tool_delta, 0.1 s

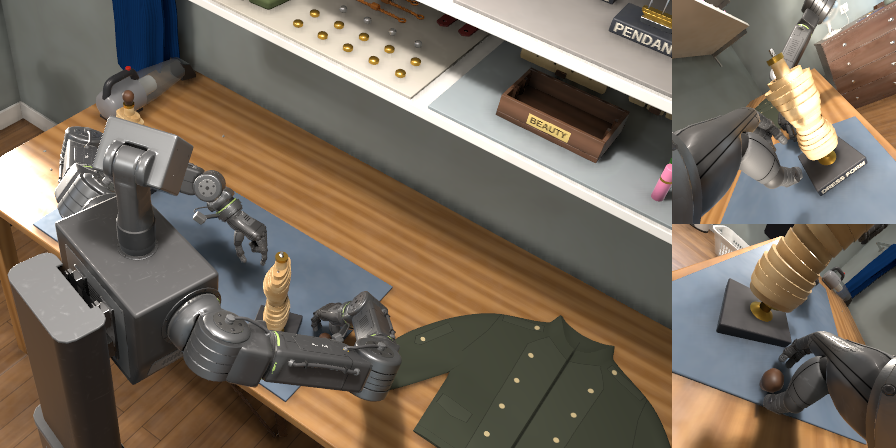R 152 1548 1204, 0 100 0, -67 0 74, 47, tips 13 11 105, 20 70 106, 5 70 105, -9 34 55, -18 33 50. L -37 1407 1301, 16 93 -32, -92 26 30, 23, tips 12 -15 104, 13 -64 105, 5 -37 62, -9 -34 55, -18 -34 49. Base. Camera 1596, 8 70 71, 99 -11 0

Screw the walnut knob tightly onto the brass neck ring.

R501500512500500500495t500503500i500497500m500497500r500500500l500500500 Lt500500500m500500500r500500500l500500499 B500500500
